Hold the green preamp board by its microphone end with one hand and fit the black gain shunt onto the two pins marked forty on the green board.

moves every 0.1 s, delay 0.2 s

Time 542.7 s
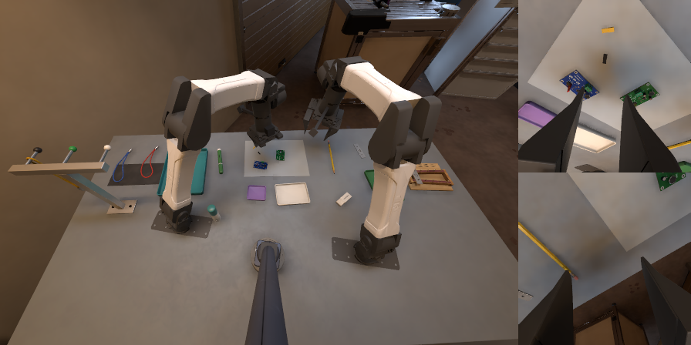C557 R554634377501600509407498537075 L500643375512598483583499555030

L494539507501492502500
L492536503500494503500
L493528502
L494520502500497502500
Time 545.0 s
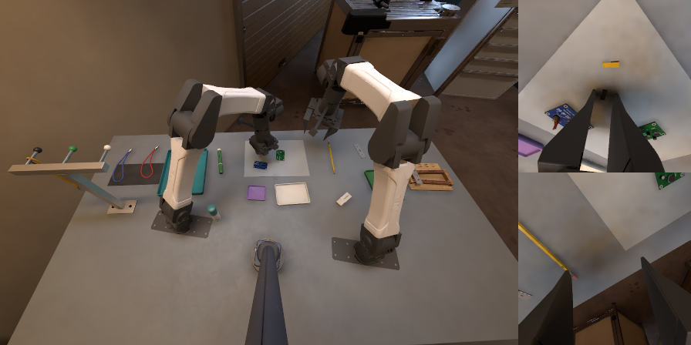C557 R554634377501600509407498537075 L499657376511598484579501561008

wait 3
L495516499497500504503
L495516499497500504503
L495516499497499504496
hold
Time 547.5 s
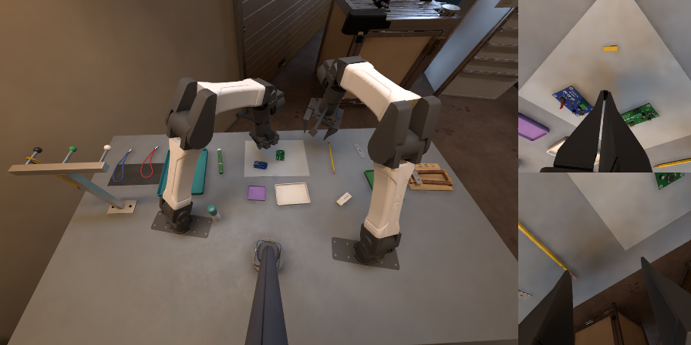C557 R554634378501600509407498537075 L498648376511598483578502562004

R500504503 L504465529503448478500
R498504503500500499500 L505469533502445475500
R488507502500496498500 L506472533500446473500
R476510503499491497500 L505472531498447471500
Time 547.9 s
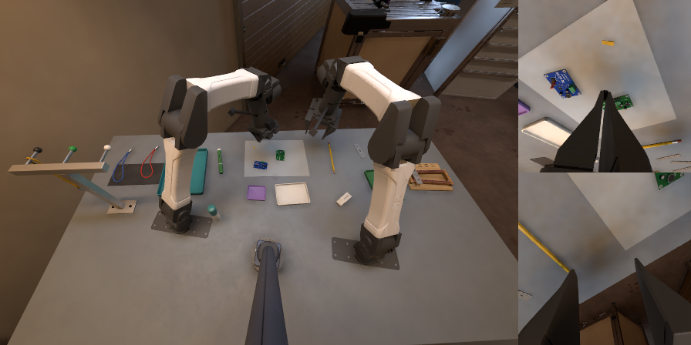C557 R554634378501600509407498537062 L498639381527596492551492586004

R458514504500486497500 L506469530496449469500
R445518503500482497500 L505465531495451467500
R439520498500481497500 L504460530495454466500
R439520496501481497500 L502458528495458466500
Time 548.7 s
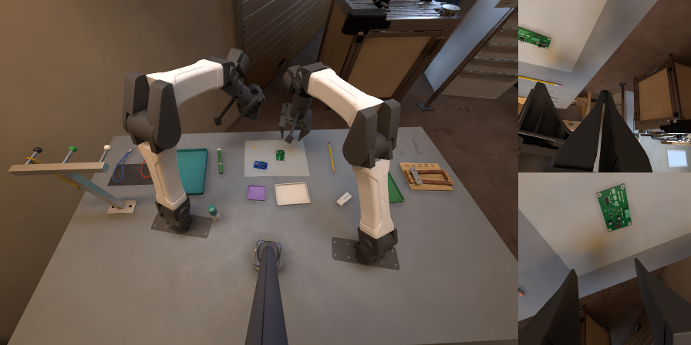C557 R528640378500599512401498512062 L494626398561574527462497592004

R492524502498497497500
hold
L502493499501499496500
R499505506
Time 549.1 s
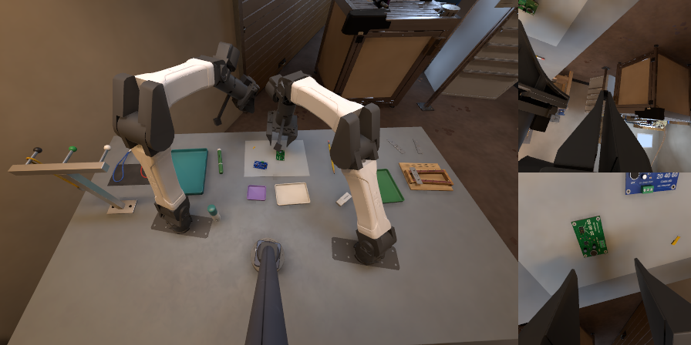C557 R522645375501600509400501506062 L494622400565569533453502588004

hold
R500504506502499499490 L501493498501500497500
R503505508503499500500 L501492499
R505506511504499500500
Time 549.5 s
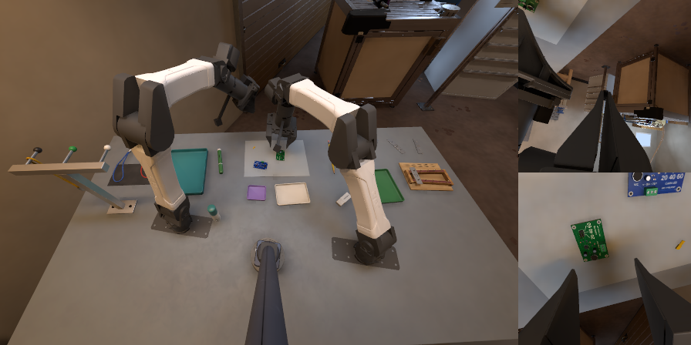C557 R521646376502600509400501506062 L494622400565568533452503588004

R508512512
R511518510503499498500
R513521510502500498500
R512523508
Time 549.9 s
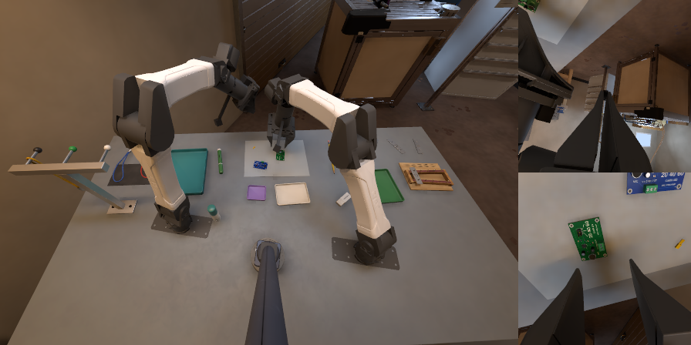C557 R522647377501599510400500506052 L494622400565568533452503588004

R509521507501500499500
R504519507
R503516505501500499500
R503515502
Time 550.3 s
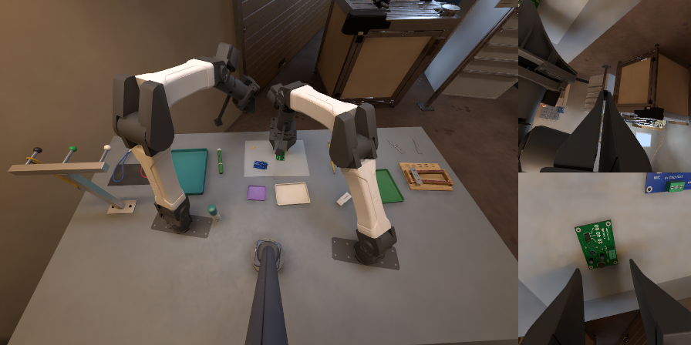C557 R525654377503600509400502507052 L494622400565568533452503588004

R504512501
R504511501
hold
R503506502500500499500
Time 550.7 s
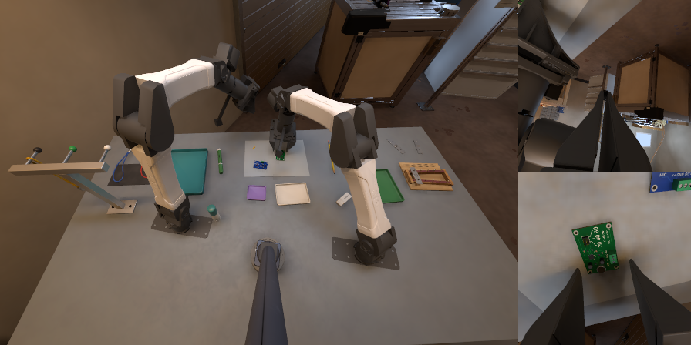C557 R525656377503600509400502507052 L494622400565568533452503588004

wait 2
R503508502
R502510502
R502511502
R503513501
hold
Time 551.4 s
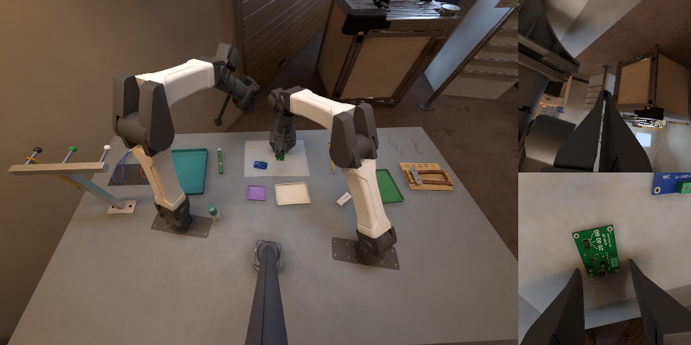C557 R524657377502599510400502507052 L494622400565568533452503588004

hold
R502498502502500500500
R501486504505500501500
R501483504
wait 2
R501486504504500501500
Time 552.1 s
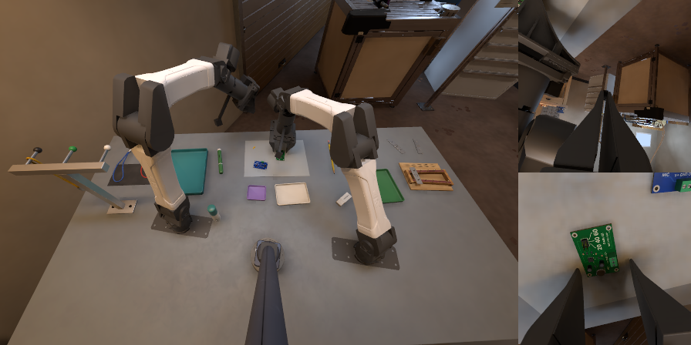C557 R524657378502599511400501507052 L494622400565568533452503588004

hold
hold
R505500498500500498497
R509509494496500496500
R509512493495500495500
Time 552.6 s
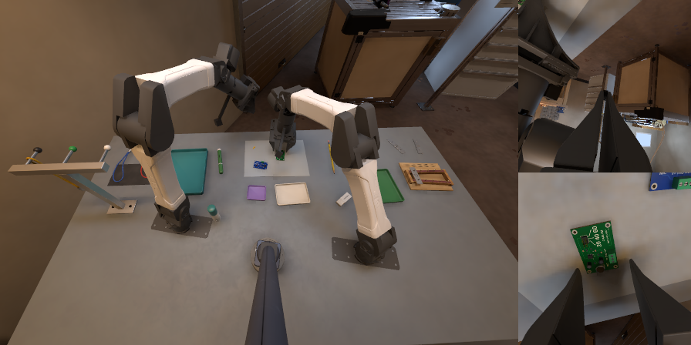C557 R524656378502599511400501507052 L494622400565568533452503588004

R509513493
R509516493495500495500
R508518494495500495500
R508520494
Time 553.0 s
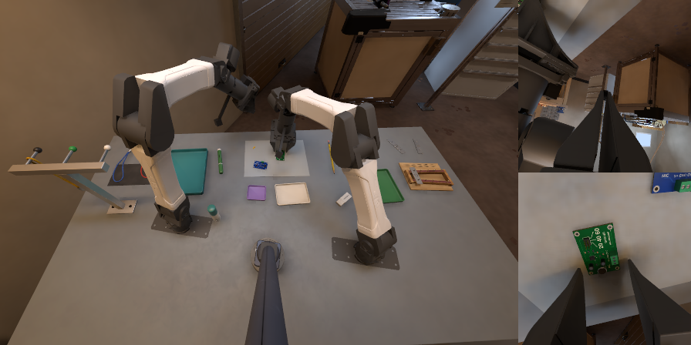C557 R525656377503599510400502507049 L494622400565568533452503588004

R508519493494500496500
R507517494495500496500
hold
hold
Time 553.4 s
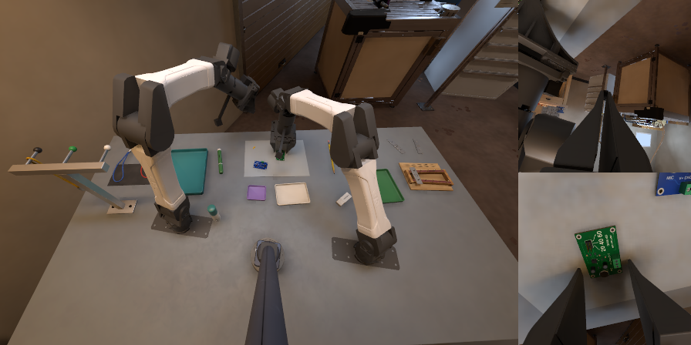C557 R525657377503599510400503507049 L494622400565568533452503588004

R507517494495500496490
hold
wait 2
R505517495495500497494
hold
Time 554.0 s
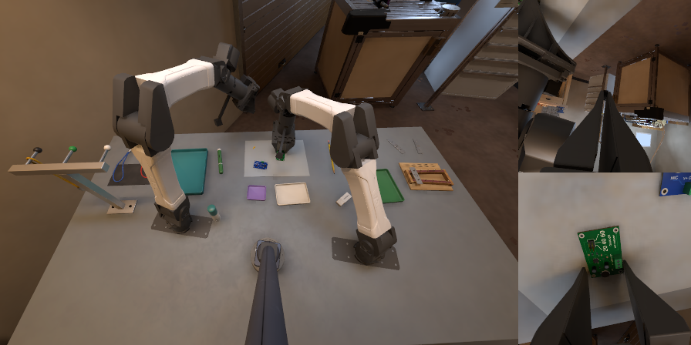C557 R526657377504599509400504507039 L494622400565568533452503588004

hold
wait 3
R505517495495500497490
R505517495495500497490
R505517495495500497490
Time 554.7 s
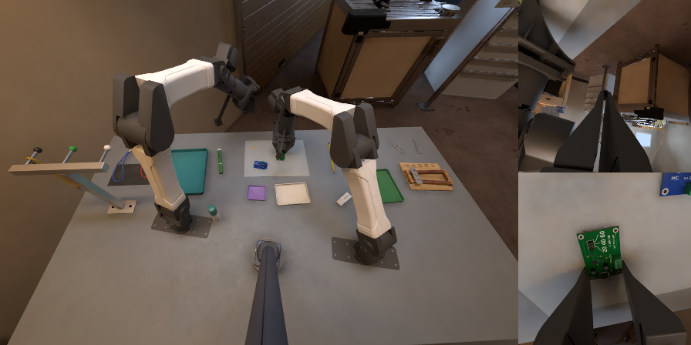C557 R526657377505599509400504507035 L494622400565568533452503588004

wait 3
R503510497497500498518
R501504498498500499500
R501502494496501497500
R503501490493502495500
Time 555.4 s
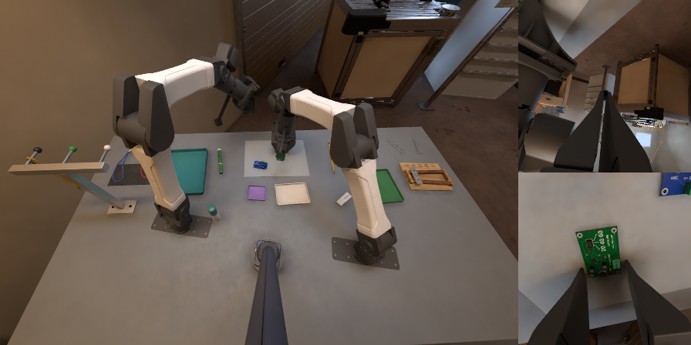C557 R525657377504599509400503506052 L494622400565568533452503588004

R501501492
R500502495494503496500
R500505496
R500505496
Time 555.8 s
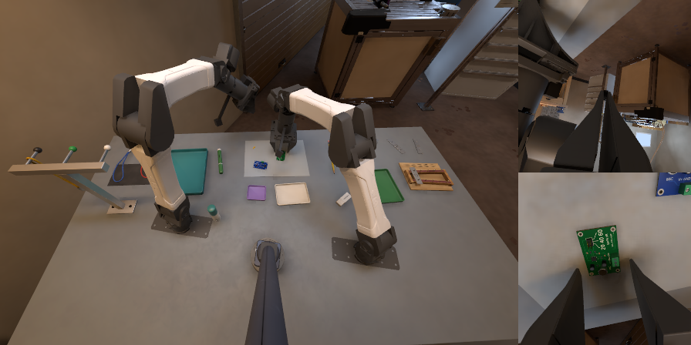C557 R525655376506600506400505507052 L494622400565568533452503588004

hold
hold
hold
hold
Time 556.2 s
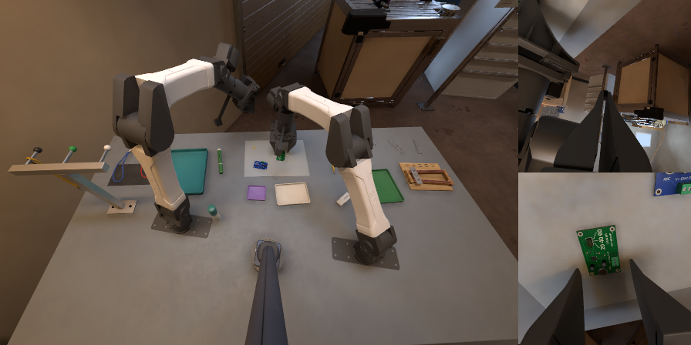C557 R525655376507600504401506508052 L494622400565568533452503588004

R499509502501503498497
R499511505502505497500
R499512506
R499514505
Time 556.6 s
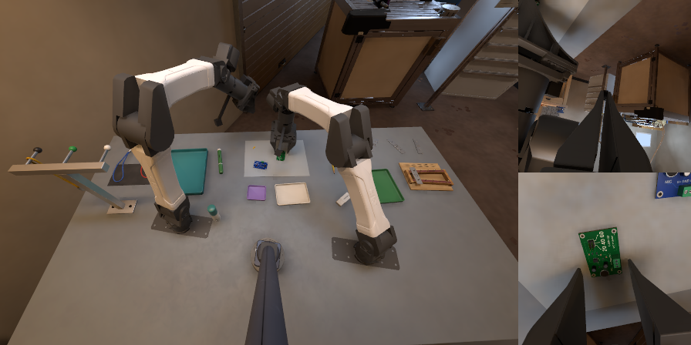C557 R525655376507600504401507509049 L494622400565568533452503588004

R499516504
R499516503500502498500
R499516502499502498500
R500517500
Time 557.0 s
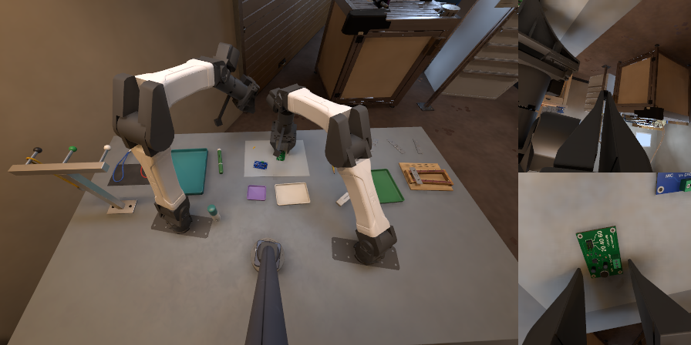C557 R525656377508600505401508512049 L494622400565568533452503588004

hold
hold
R500516500498501497490
hold
hold
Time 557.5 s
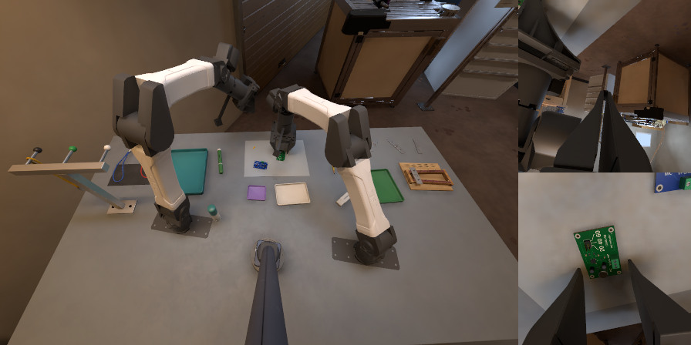C557 R525657377508600505401508512047 L494622400565568533452503588004

hold
R502516499498501497494
hold
R503516499498501497497
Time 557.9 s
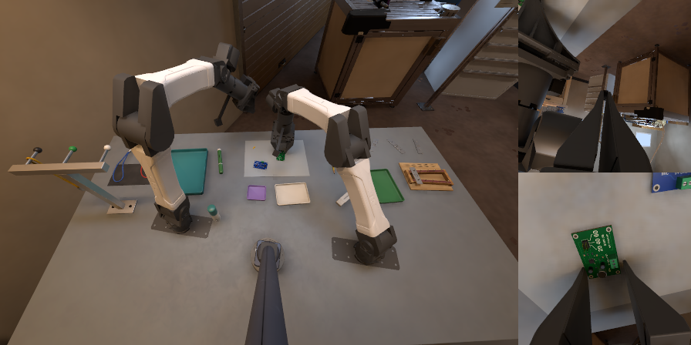C557 R524657377508600505401507512034 L494622400565568533452503588004

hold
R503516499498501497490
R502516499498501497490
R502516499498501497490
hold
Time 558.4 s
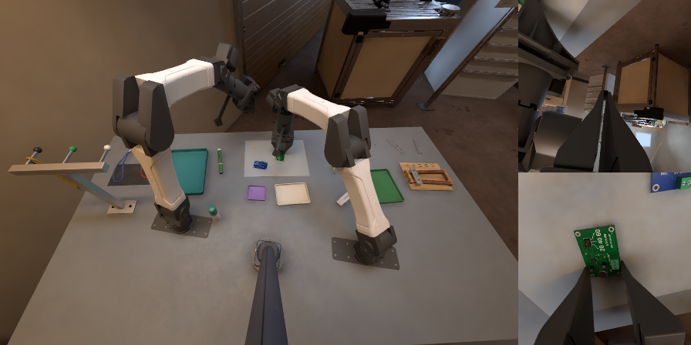C557 R525657377508600505401507512033 L494622400565568533452503588004

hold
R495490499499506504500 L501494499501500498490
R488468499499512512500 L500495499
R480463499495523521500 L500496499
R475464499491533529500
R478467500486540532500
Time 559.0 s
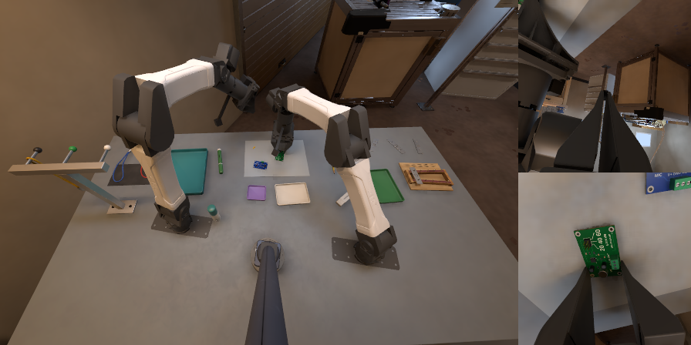C557 R522654376501600501402500521034 L494622400565568533452503588004

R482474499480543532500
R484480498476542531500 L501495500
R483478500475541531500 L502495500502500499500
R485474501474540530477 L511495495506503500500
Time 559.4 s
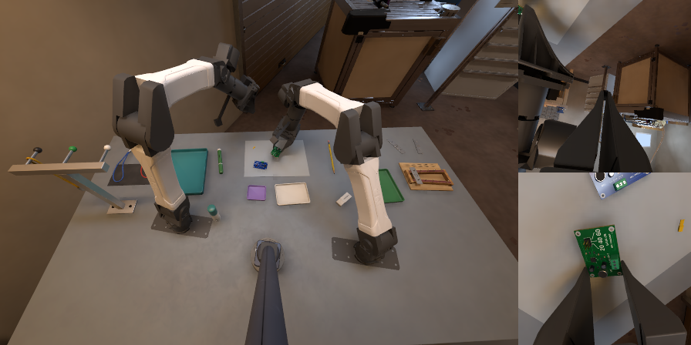C557 R520651376474596489419485557023 L494622400565568533452503588004

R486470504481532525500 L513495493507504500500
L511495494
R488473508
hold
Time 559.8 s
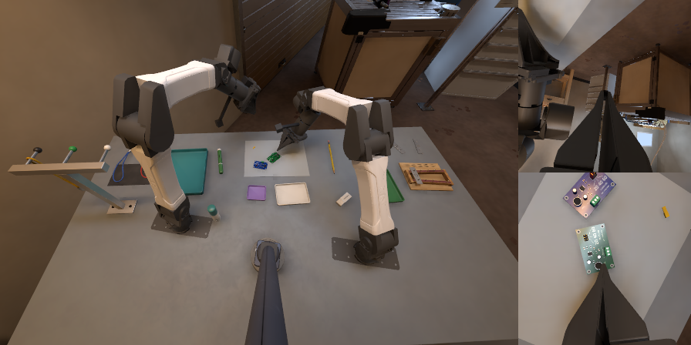C557 R519649374454587480441487580000 L497624398566568532455502589004

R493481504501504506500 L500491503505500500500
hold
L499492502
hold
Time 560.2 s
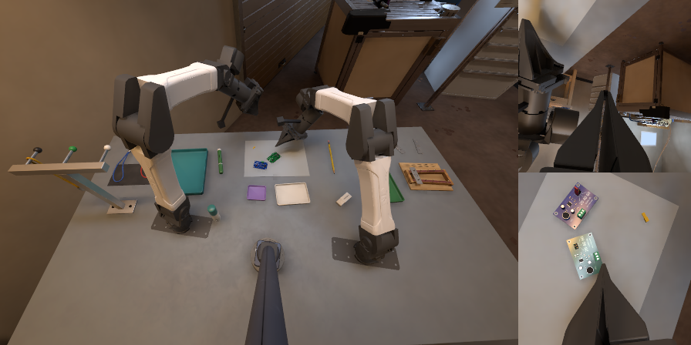C557 R517647376449584482445485582000 L497623398566568532455501589004

R500500500500500500500 L500500500500500500500
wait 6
R500500500
hold
hold
hold
hold
L500500500
hold
hold
R505498489512479501540
R510497479524458501540
R514498473532441502540
R515496472537432502530
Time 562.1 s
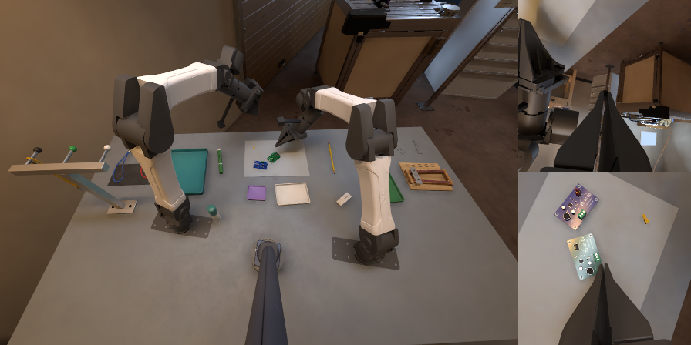C557 R518647374450584481438480576024 L497623398566568532455501589004

R514492477538429503500
R515487486539429504500
R517486493538429504500
R518487498535429504500
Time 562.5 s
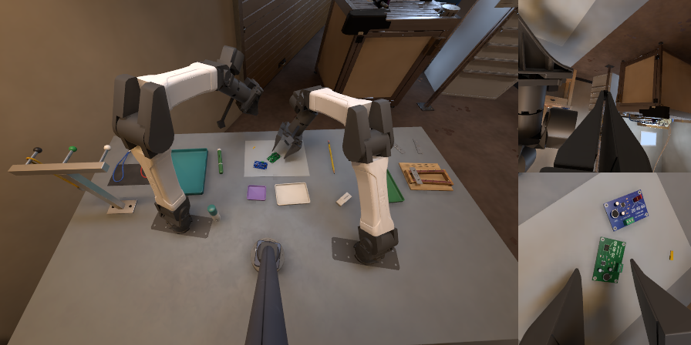C557 R520649366460589479409464521054 L497623398566568532455501589004

R518490502532428503500
R518492505530428502500
R516491509528427501500
R513488512527426501500
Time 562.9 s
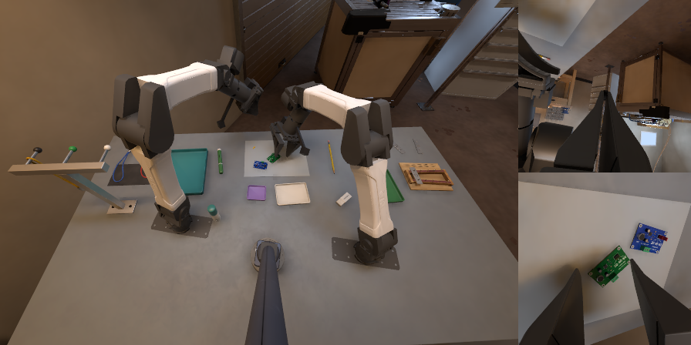C557 R524649365468593482419463455054 L497623398566568532455501589004

R509485515526426501500
R505483517524425501500
R501482519522425501500
R497481520520425500500
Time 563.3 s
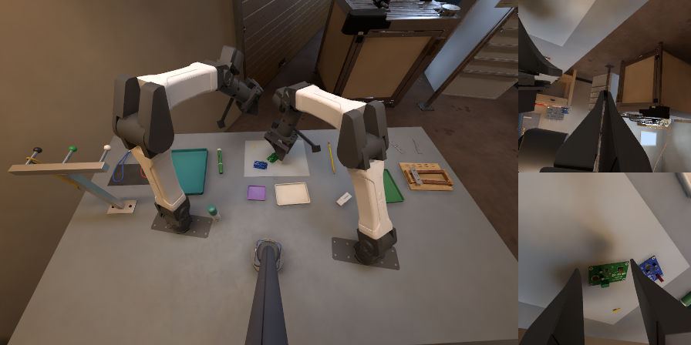C557 R526649367479597484472479406054 L497623398566568532455501589004

R492481520519427500500
R492481517515440500500
hold
hold
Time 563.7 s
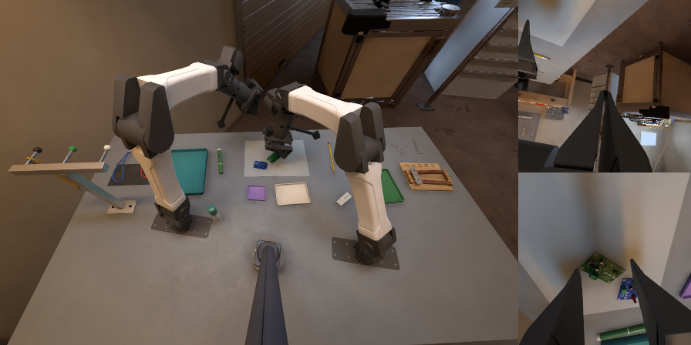C557 R525649370487598487526490404054 L497623398566568532455501589004

R499483508506486501500
hold
R499485505
R499491502502499501500
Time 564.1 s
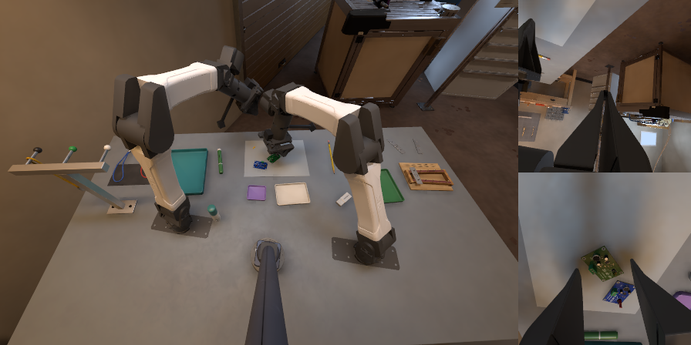C557 R524648371490599488544493410054 L497623398566568532455501589004

R500498499500503500500
R500500498
hold
R500500499500503500500
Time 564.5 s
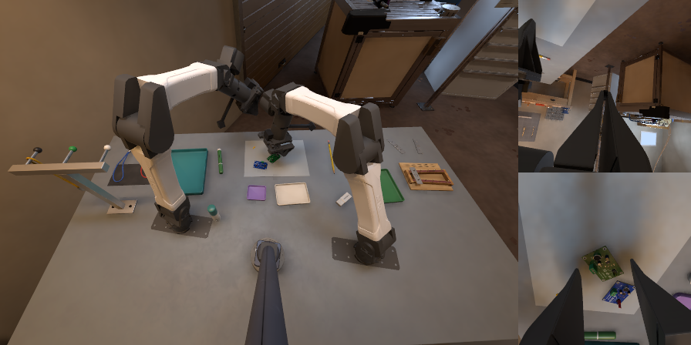C557 R524648371490599487544493410054 L497623398566568532455501589004

hold
hold
R500500500500500500500 L499498498498506496500
R500500501500497500494 L497494495496513491500
R498505502500490499500 L493488495496517485500
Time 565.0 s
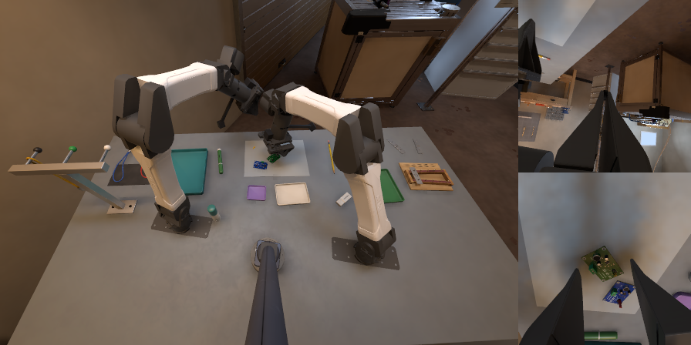C557 R524648371490599487543493410054 L497623398566568532455501589004

R496511503500481497500 L486482498496518482500
R494516504500474495500 L483481503497514482500
R492520504500471494500 L483482505498510484500
R491521502500474495500 L489487503
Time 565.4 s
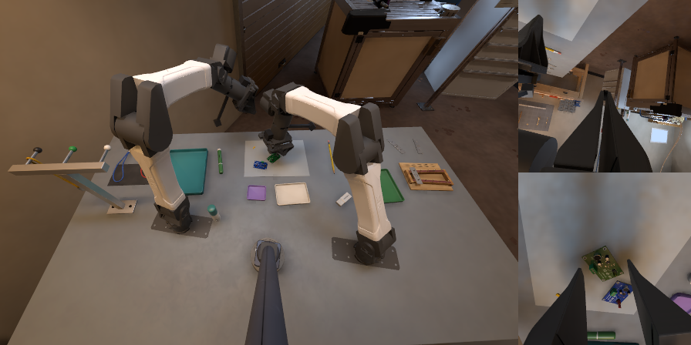C557 R524648372491599488548494413048 L493620398576561524465507593004

R491518501499479496500
R494513502 L501496498
R496510502
R498508502500494498500
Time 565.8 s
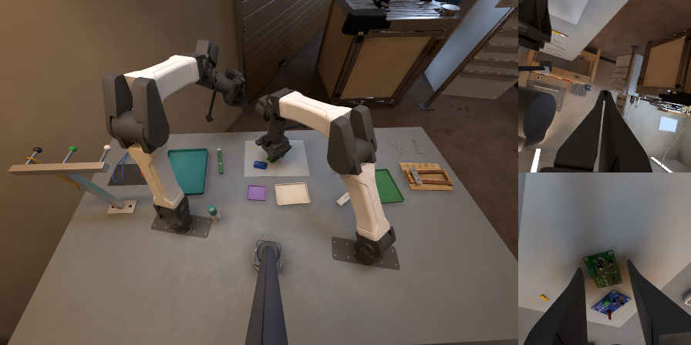C557 R521653372497599486566492425048 L488616400582553520470511595004

hold
hold
R494508502500497501497
R490512502499497503500 L502501501
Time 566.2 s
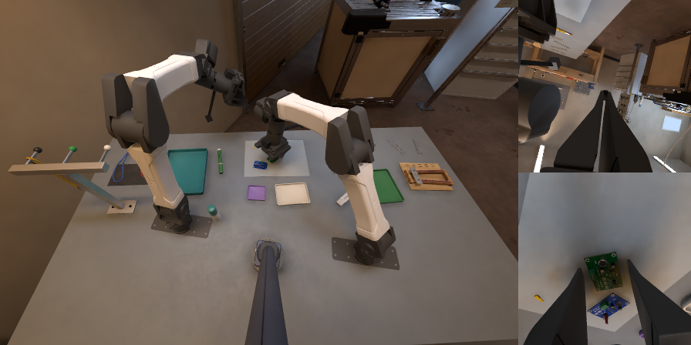C557 R521654372498599486569491428048 L489616400583552519471511595004

R489515502
R490517501498498502500
R492519499497498501500
R494519498
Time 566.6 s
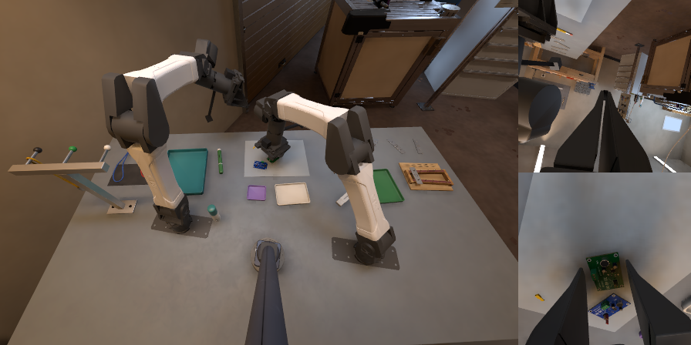C557 R520654373497599486569492429045 L489616400583552519471512595004

R495517498497498500500
R495514499
R495514498
hold
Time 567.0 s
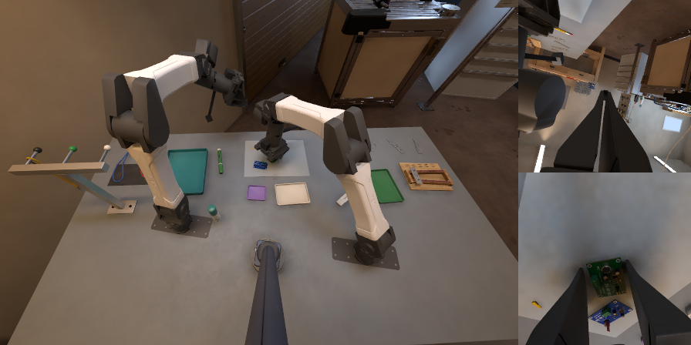C557 R520657372497599485569491429045 L489616400583552519471511595004

hold
R495514498497498501497
hold
R495514498
R496514498497498500497
hold
R496514497497499500497
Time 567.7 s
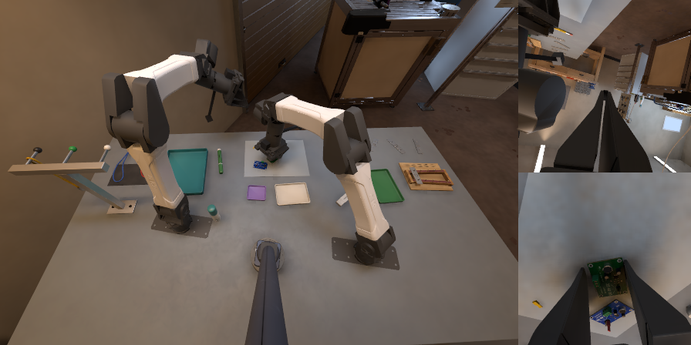C557 R520657373497599485570491429038 L489616400583552519471512595004

hold
R497514496497499500497
hold
R497514496
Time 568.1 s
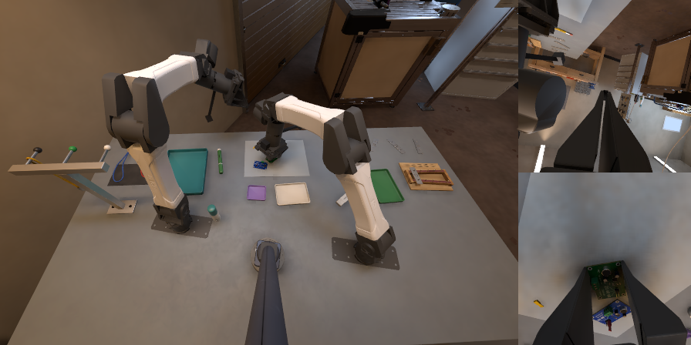C557 R520657373497599485570492429034 L489616400583552519471511595004

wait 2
R496501500500499501509
R496490503504500502500
R497489504507501499500
R496490506511502496500
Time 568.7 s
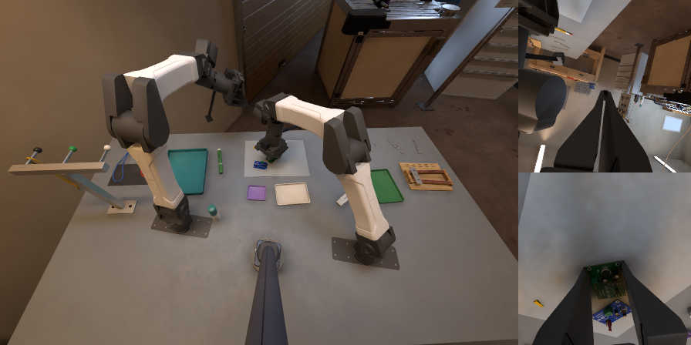C557 R520657373497599484570491429043 L489616400583552519471511595004

R495490503511501495500
R495489499510500495500
R495489499508500497500
hold
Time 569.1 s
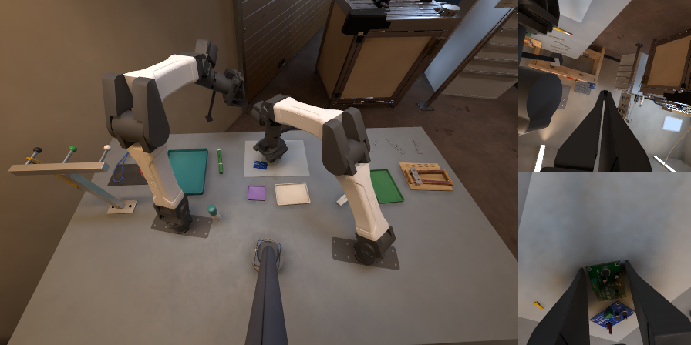C557 R520657373502600490569492428043 L489616400583552519471511595004

hold
hold
hold
hold
R500497501501500500497
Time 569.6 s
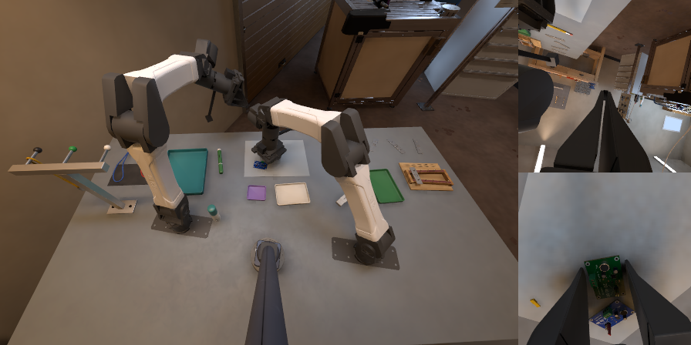C557 R519657372503600492569492428043 L489616400583552519471511595004

R501505500499500499496
R501507499
R501507499499500499497
hold
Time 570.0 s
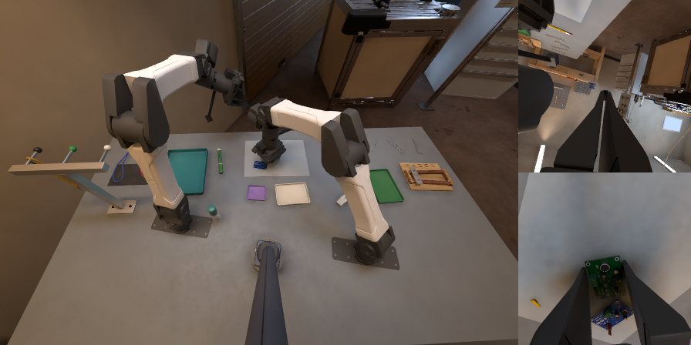C557 R519657372504600492569492428039 L489616400583552519471511595004

R501507499499500499497
hold
hold
hold
